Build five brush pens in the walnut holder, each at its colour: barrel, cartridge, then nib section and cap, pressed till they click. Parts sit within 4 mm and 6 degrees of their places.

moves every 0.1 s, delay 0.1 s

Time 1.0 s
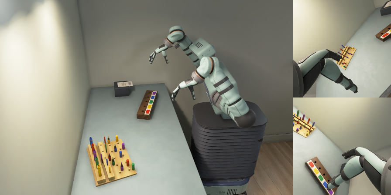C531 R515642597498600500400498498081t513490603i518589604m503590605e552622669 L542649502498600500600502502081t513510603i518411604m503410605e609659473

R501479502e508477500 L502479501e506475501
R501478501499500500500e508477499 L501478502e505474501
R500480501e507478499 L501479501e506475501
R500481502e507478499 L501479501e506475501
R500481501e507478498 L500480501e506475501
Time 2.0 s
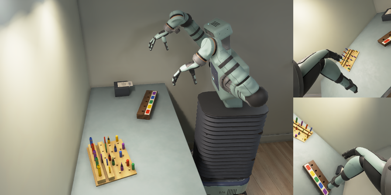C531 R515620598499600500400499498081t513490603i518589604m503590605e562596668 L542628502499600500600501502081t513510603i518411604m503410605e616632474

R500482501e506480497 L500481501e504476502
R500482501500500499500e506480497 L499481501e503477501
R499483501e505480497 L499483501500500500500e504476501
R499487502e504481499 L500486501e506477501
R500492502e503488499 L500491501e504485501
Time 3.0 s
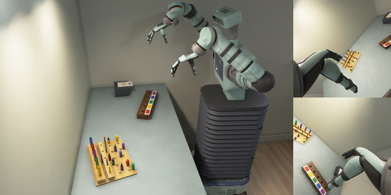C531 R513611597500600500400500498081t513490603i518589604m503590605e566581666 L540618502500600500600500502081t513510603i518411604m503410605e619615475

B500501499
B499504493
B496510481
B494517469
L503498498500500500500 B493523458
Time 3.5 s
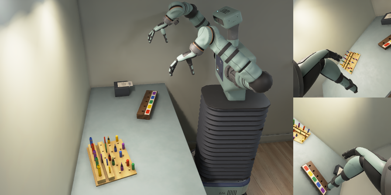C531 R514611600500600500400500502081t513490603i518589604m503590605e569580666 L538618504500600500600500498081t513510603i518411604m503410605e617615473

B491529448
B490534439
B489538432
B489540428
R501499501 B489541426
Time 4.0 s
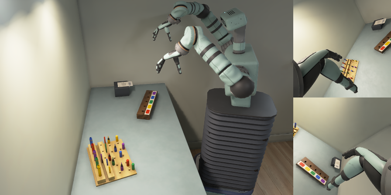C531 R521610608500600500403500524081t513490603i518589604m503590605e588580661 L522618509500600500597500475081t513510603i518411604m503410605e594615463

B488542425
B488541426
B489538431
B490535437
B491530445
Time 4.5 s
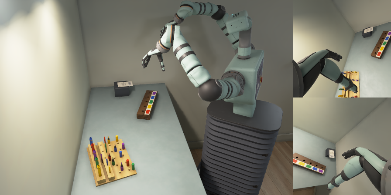C531 R531610617500600500413500550081t513490603i518589604m503590605e610581650 L505618521500600500586500450081t513510603i518411604m503410605e561615458

B493525455
B494519466
B496512477
B498505489
hold
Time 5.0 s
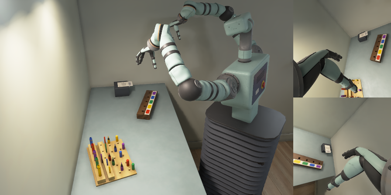C531 R537610621500600500421500562081t513490603i518589604m503590605e622581642 L498618529500600500579500438081t513510603i518411604m503410605e542614460

hold
hold
hold
hold
hold
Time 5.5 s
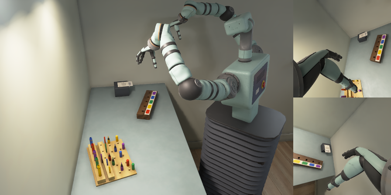C531 R537610621500600500421500562081t513490603i518589604m503590605e622580641 L498618530500600500579500438081t513510603i518411604m503410605e542615460

hold
hold
hold
hold
hold
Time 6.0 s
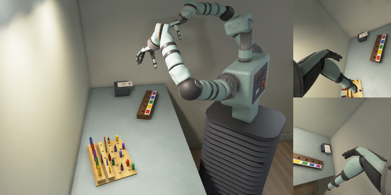C531 R537610621500600500421500562081t513490603i518589604m503590605e622580641 L498618530500600500579500438081t513510603i518411604m503410605e542615459

Li501500500
Li502500500m501500500
Lm502500500
hold
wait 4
L498498496501498501500
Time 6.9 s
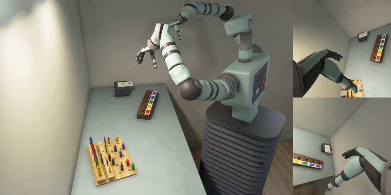C531 R537610621500600500421500562081t513490603i518589604m503590605e622580641 L498618530500600500579500438081t513510603i520411604m505410605e542615459

L487496483503493503500
L472494464505485507500
L457497442508476509500e503529485
L448506421510469509500e502542484
L444524407510464508500e500552487
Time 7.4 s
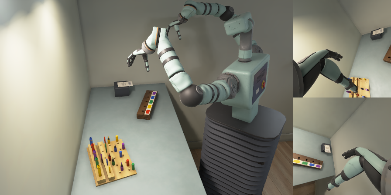C531 R538610621500600500421500562081t513490603i518589604m503590605e622580641 L485617515491599507590511458081t513510603i520411604m505410605e543622455

L444546403509461504500e495562494
L450569413508461499500e489568507
L457589434505465494500e486570519
L465599462500470491500e482565531
L472596491497477489500e480557541
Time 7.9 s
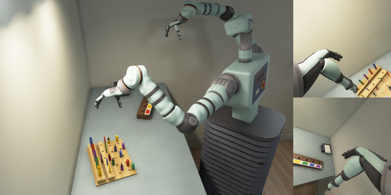C531 R537610621500600500421500562081t513490603i518589604m503590605e622580641 L455647469482597514596513526081t513510603i520411604m505410605e539655455

L479584513494484489500e480546546
L485565526493489490500e483534544
L491545528494493493500e487523537
L495526521495497496500e492514525
L499510511e496505512
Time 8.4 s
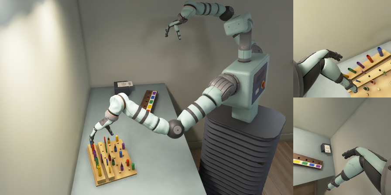C531 R537611621500600500421500562081t513490603i518589604m503590605e622580641 L444689474499600502586500552081t513510603i520411604m505410605e531678477

hold
hold
hold
hold
hold
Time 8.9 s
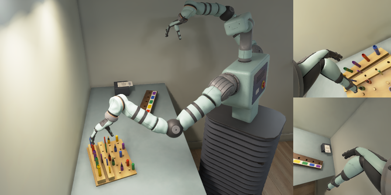C531 R537610621500600500421500562081t513490603i518589604m503590605e622580641 L443692477500600500585500552081t513510603i520411604m505410605e530679480

hold
L503496500
L503495500
hold
hold
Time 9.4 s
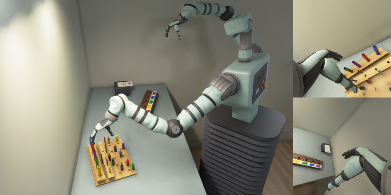C531 R537610621500600500421500562081t513490603i518589604m503590605e622580641 L443691477500600500585500552081t513510603i520411604m505410605e530679480

hold
L490507498t500497501i500507501m500504500
L479517495t500491501i500512501m500510500
L476524493t500489501i500514501m500512500
L478525493t500488500i500512500m500512500
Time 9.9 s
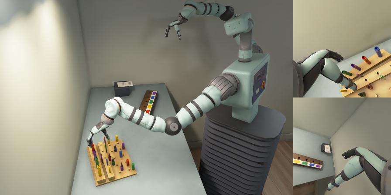C531 R537610621500600500421500562081t513490603i518589604m503590605e622580641 L437697475501600500585499552073t513505605i520421605m505417605e528677481

L487516496t500489500i500511500m500512500
L496505498t500489500i500511500m500512500
L500500499t500488500i500511500m500512500
Lt500489500i500505500m500511500
Lt500491500i500505500m500505500
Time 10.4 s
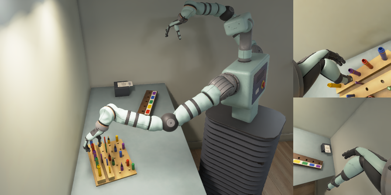C531 R537610621500600500421500562081t513490603i518589604m503590605e622580641 L432704474500600500585500552038t513487605i520438606m505436605e525673484

Lt500497500m500503500
Lt500501500i500501500
Lt500494499i500504499m500505499
L502499501t500498500i500500499m500501500
L502504502
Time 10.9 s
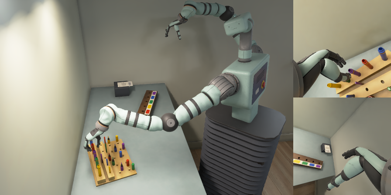C531 R537610621500600500421500562081t513490603i518589604m503590605e622580641 L431704474500600500585500552028t513482605i520442605m505441605e525673484

L502509502i500498500
L501513501
L501514501
L502511501
L502506500
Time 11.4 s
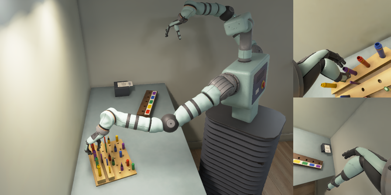C531 R537610621500600500421500562081t513490603i518589604m503590605e622580641 L431711474500600500585500552027t513480605i520441605m505441605e526675485

L502502500
hold
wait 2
Lt500494500i500503501m500505500
L502497500
Lt500494500i500505500m500505500
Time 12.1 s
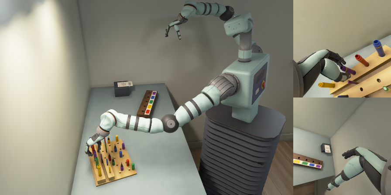C531 R537610621500600500421500562081t513490603i518589604m503590605e622580641 L431712474500600500585500552025t513479605i520441605m505442605e526675485

Lt500495500i500506500m500505500
Lt500495500i500506500m500505500
Lt500495500i500506500m500505500
Lt500498500i500507500m500501500
Lt500497499i500502499m500501499
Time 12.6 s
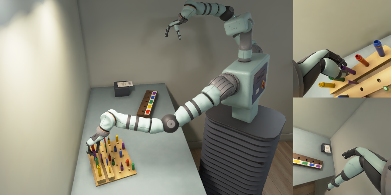C531 R537610621500600500421500562081t513490603i518589604m503590605e622580641 L431712474500600500585500552010t513472605i520449606m505450606e526675485

Lt500492497i499503498m500503498
Li499501499
L502495500t501494498
L502489500i500503499
L502483500
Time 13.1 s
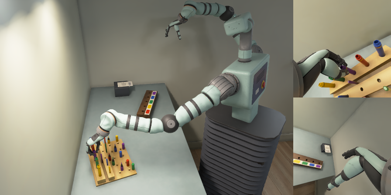C531 R537610621500600500421500562081t513490603i518589604m503590605e622580641 L431712474500600500585500552008t513471604i520450606m505450605e526675485

L502479501
L503475505500502500500
L506470512500505500500
L510469523500508500500
L515473536500509500500
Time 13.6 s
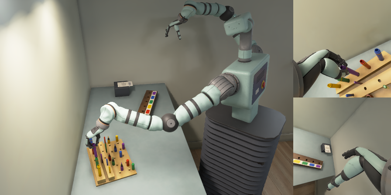C531 R537610621500600500421500562081t513490603i518589604m503590605e622580641 L432700477500600500587500549008t513471604i520451605m505450605e525674484

L518478545500510500500t501493498i499503499m500504499
L519483548500511500500
L520487549501511499500e501512513
L520490550501511499500
L520492551500511499500
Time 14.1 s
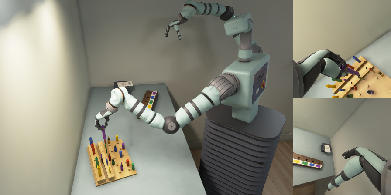C531 R537610621500600500421500562081t513490603i518589604m503590605e622580641 L441690497499600500594501533008t513471604i520451605m506450605e527681489

L520493551500511499500
L520495552501511500500
L520496552501511500500
L520496552501511499500
L520497551500511499500
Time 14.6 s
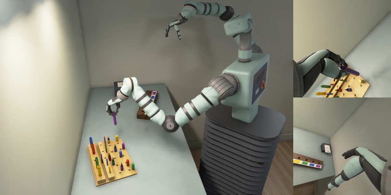C531 R537610621500600500421500562081t513490603i518589604m503590605e622580641 L453687527499600500599501511008t513471604i520451605m506450606e528687501

L520498550500511500500e501504522
L520499550501511500500e501503521
L521499550501511500500e501502524
L521500550500511499500
L520499550500511500500
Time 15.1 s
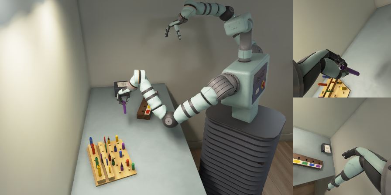C531 R537610621500600500421500562081t513490603i518589604m503590605e622580641 L464688555500600500600500490008t513471604i520451605m506450606e530690514

L520500550501511500500
L520501550501511500500
L520502550500511500500
L520502549500511500500
L520502549501511500500
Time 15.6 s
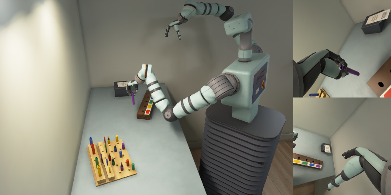C531 R537610621500600500421500562081t513490603i518589604m503590605e622580641 L475689582500600499595500470008t513471604i520451605m506450606e531690528

L520503549501511500500e500492520
L519504549501511500500
L519504549501511500500
L520505549501511500500t502493498m499504498
L520506549500511500500
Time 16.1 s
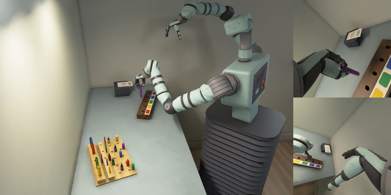C531 R537610621500600500421500562081t513490603i518589604m503590605e622580641 L486692610500600500587500451008t513471604i520451605m506450606e533686540

L519507548500511500500
L519508548501511500500
L519510548501511500500e504483524
L517512541501510500500e500481519
L511513528501507500500e499485512
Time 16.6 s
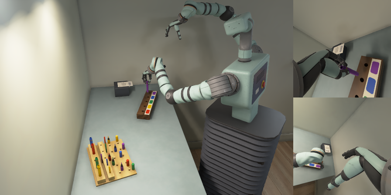C531 R538610621500600500421500562081t513490603i518589604m503590605e622580641 L497697637500600499575499434008t514471604i520451605m505451605e536678555

L506510515502505500500
L503505506
L502501502t500494498
Lt500495499m500502499
L501499500500500500500
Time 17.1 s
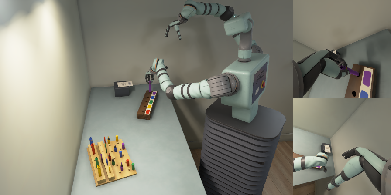C531 R538610621500600500421500562081t513490603i518589604m503590605e622580641 L501702646500600500569500428008t514471604i520451605m505451605e536675559

hold
hold
hold
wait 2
L501498498
hold
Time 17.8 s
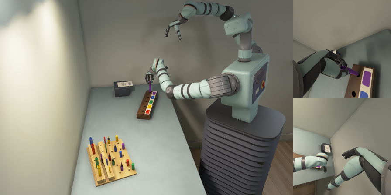C531 R538610621500600500421500562081t513490603i518589604m503590605e622580641 L501702646500600500569500428008t514471605i520451605m505451605e536674559

L501498498
hold
hold
L500501498t499494498
L500504498
L501504498
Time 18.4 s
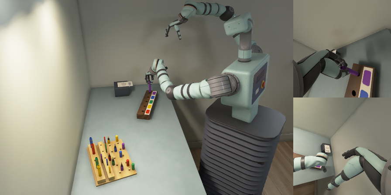C531 R538610621500600500421500562081t513490603i518589604m503590605e622580641 L500703645500600500569500428008t513471605i520451605m505450605e536675558

L501504499
L501504499
L501503499
L501501499
hold
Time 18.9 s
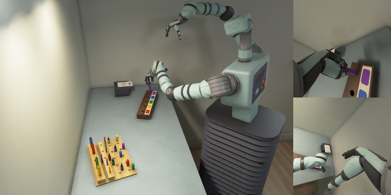C531 R538610621500600500421500562081t513490603i518589604m503590605e622580641 L500706645500600500569500428008t512471604i520451605m505450605e537676558

hold
hold
L502505500
L502512500
L502512500
L502508500
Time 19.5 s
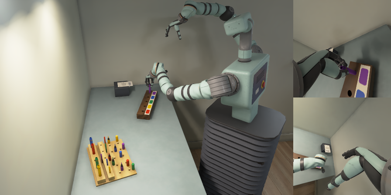C531 R538610621500600500421500562081t513490603i518589604m503590605e622580641 L501710645500600500569500428008t512471604i520451605m505450605e537677558

L501504499
hold
hold
hold
L501498499t501497500i500501500m500502500
L501497499t500499500i500501500m500501500
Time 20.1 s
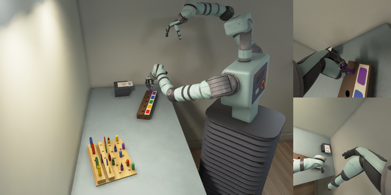C531 R538610621500600500421500562081t513490603i518589604m503590605e622580641 L501712645500600500569500428008t512471604i520451605m505450605e538678557

Lt500501500i500499500m500499500
L501497499t500501500i500498500m500498500
Lt500502500i500497500m500497500
L502495499t500503500i500497500m500497500
L502486499t500508500i500493500m500493500
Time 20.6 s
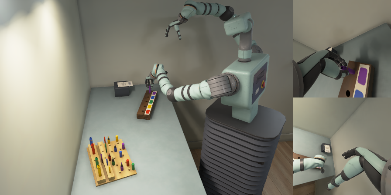C531 R538610621500600500421500562081t513490603i518589604m503590605e622580641 L501711645500600500569500428013t512473605i520448606m505447606e538678557

L500479497
L494480486500497500500
L487486473500494500500
L481491461500492500500
L478493454500491500500
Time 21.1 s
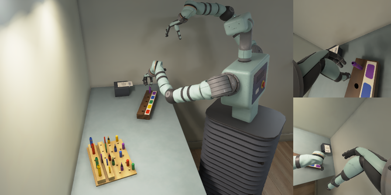C531 R538610622500600500421500562081t513490603i518589604m503590605e622580641 L496703637500600500573500432027t512480605i520442606m505441606e535678554

L477494452500491500500e489509469
L477495452499491500500e490507469
L478496452499491500500e492506470
L478497453499491500500
L477497453500491500500
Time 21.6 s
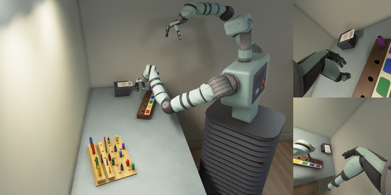C531 R537610621500600500421500562081t513490603i518589604m503590605e622580641 L483701611500600500584500446027t512480605i520442606m505441606e529684536

L477497453500491500500
L478497453499491500500
L478497453499490500500
L477498453500490500500
L478498453500491500500
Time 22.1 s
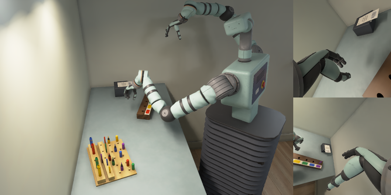C531 R537610621500600500421500562081t513490603i518589604m503590605e622580641 L468701586500600500592500462027t512480605i520442606m505441606e527686520

L478498453499491500500
L477498453499491500500
L478498454500491500500
L478498454500491501500
L478499453499491501500
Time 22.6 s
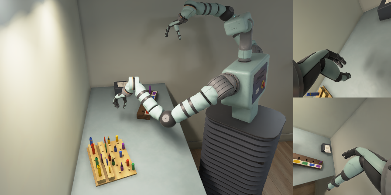C531 R537610621500600500421500562081t513490603i518589604m503590605e622580641 L454701560501600501598500478027t512480605i520442606m505441606e526685506

L478499453499491500500
L478498453500490500500
L478499454500490501500
L478500454499491501500
L478500453499491500500
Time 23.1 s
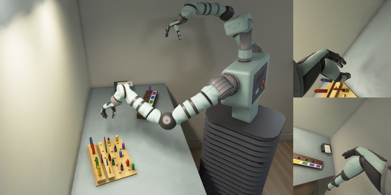C531 R537610621500600500421500562081t513490603i518589604m503590605e622580641 L440702534500600501600500496027t512480605i520442606m505441606e525680497

L478500453500491500500
L478500454500491501500
L478501454499491501500
L479502455499491501500
L484503464499492501500
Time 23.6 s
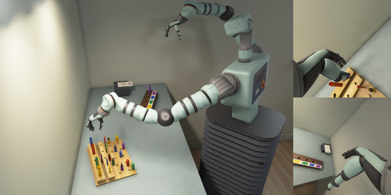C531 R537610621500600500421500562081t513490603i518589604m503590605e622580641 L427703508501600501599499513027t512480605i520442606m505441606e521672493

L489504476499494501500
L495502488
L499499496
L501498498
hold
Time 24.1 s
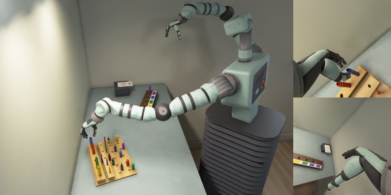C531 R537610621500600500421500562081t513490603i518589604m503590605e622580641 L421705499500600500598500520027t512480605i520442606m505441606e518666495

hold
hold
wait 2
L503498502
hold
L503497501
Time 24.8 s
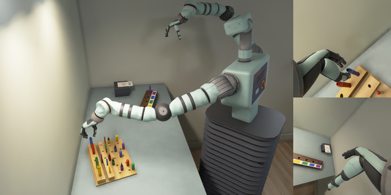C531 R537610621500600500421500562081t513490603i518589604m503590605e622580641 L421706499500600500598500520027t512480605i520442606m505441606e518666495

hold
hold
L502502500
L502507500
L502510500
L502510501
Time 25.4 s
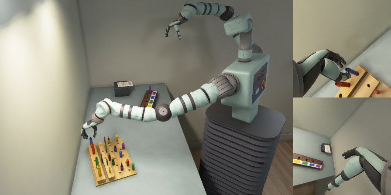C531 R537610621500600500421500562081t513490603i518589604m503590605e622580641 L422707499500600500598500520027t512480605i520442606m505441606e518666495

L502508501
L503504500
L503501500
hold
hold
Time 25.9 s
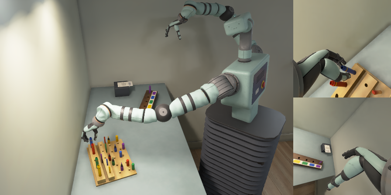C531 R537610621500600500421500562081t513490603i518589604m503590605e622580641 L422712499500600500598500520027t512480605i520442606m505441606e519668496

hold
Lt501493500i500506500m501506500
hold
Lt500493500i500506500m500506500
Lt500494500i500506500m500506500
Lt500494500i500506500m500506500
